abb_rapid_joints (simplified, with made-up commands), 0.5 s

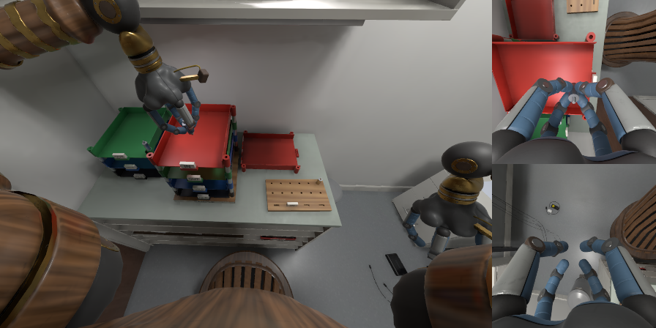R joints 100 107 -103 141 96 -99 -9, 244 -536 237, -46 -24 -85, 56 67 -49, 38, tips 0 -29 179, 29 0 179, 0 29 179, -29 0 179. L joints 68 101 -65 131 -65 91 -63, 485 225 423, 6 -15 -99, -67 -74 7, 13, tips 0 16 177, 16 0 177, 0 -17 177, -16 0 177. Torso joints 331. Base. Head 5 54. Camera 107 6 766, 59 6 -81, 9 -100 0
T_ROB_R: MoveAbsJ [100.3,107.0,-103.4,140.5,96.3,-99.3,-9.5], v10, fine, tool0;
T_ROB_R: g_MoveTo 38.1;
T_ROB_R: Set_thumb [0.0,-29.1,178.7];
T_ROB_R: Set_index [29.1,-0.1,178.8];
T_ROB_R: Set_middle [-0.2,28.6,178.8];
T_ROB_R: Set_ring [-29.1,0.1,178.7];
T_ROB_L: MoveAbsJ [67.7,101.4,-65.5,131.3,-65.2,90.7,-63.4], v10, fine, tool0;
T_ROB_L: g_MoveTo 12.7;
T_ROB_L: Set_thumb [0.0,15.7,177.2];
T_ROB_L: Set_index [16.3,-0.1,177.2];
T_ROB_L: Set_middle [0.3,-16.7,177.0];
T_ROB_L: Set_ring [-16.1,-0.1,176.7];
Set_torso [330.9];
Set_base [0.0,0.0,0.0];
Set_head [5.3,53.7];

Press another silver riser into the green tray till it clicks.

T_ROB_R: MoveAbsJ [100.2,107.0,-103.5,140.5,96.3,-99.4,-9.4], v10, fine, tool0;
T_ROB_R: g_MoveTo 37.7;
T_ROB_R: Set_thumb [0.0,-29.7,178.8];
T_ROB_R: Set_index [29.5,-0.4,179.2];
T_ROB_R: Set_middle [-0.4,28.6,178.8];
T_ROB_R: Set_ring [-29.0,0.2,178.7];
T_ROB_L: MoveAbsJ [80.7,95.2,-65.1,129.0,-69.1,97.5,-80.8], v300, fine, tool0;
T_ROB_L: g_MoveTo 0.0;
T_ROB_L: Set_thumb [0.0,-5.0,163.5];
T_ROB_L: Set_index [-13.5,0.0,156.4];
T_ROB_L: Set_middle [0.3,12.3,157.1];
T_ROB_L: Set_ring [11.7,0.0,157.8];
Set_base [0.0,-0.1,0.0];
